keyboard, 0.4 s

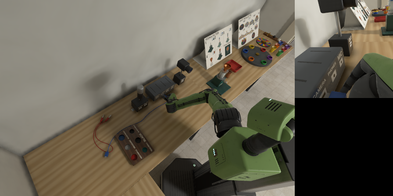R 217 1085 770, -40 75 53, 78 -3 63, 7, tips 16 31 124, 15 62 126, 7 45 63, -10 44 55. Base. Camera 1130, 5 82 57, 100 -6 0

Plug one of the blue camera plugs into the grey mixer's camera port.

> a3 r1 w3 j1 x7
